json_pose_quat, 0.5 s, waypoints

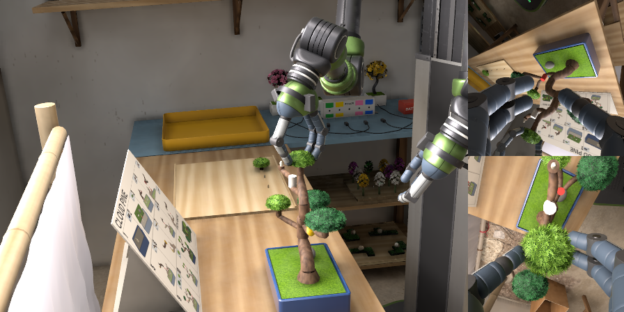R 503 175 326, 0 1 -100, -99 -14 0, 42, tips 0 -28 144, 12 30 146, -12 32 146. L 399 382 305, 3 -64 -77, 79 48 -38, 26, tips 0 22 145, 12 -21 147, -12 -21 146. Base. Camera 1070 1118 734, -38 -86 -34, -90 43 -6
{"right": {"position": [0.503, 0.175, 0.326], "rotation": [0.005, -0.756, 0.655, 0.004], "gripper": 0.042, "thumb": [0.000, -0.028, 0.144], "index": [0.012, 0.030, 0.146], "middle": [-0.012, 0.032, 0.146]}, "left": {"position": [0.399, 0.382, 0.305], "rotation": [0.161, 0.410, 0.846, -0.301], "gripper": 0.026, "thumb": [0.000, 0.022, 0.145], "index": [0.012, -0.021, 0.147], "middle": [-0.012, -0.021, 0.146]}, "base": [0.000, 0.000, 0.000]}

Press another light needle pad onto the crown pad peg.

{"right": {"position": [0.503, 0.176, 0.329], "rotation": [0.005, -0.756, 0.655, 0.003], "gripper": 0.027, "thumb": [0.000, 0.002, 0.132], "index": [0.012, 0.004, 0.138], "middle": [-0.012, 0.006, 0.139]}, "left": {"position": [0.398, 0.382, 0.305], "gripper": 0.025, "thumb": [0.000, 0.022, 0.146]}}
